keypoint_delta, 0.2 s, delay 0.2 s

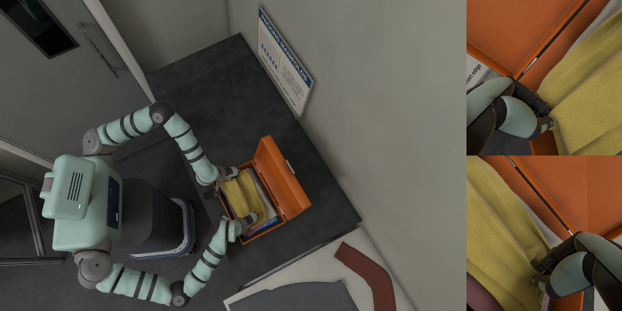R -14 1249 146, 2 100 1, 87 -2 49, 0, tips 13 35 102, 17 46 105, 3 45 104. L -89 1251 333, 0 100 0, -89 0 -46, 0, tips 10 -40 102, 17 -47 105, 3 -47 105. Base. Camera 1319, -7 94 33, 100 7 0

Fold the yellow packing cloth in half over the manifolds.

R496507500t504523488i500481491m502493496 L498506498t506480489i499518492m501510495 B500500500
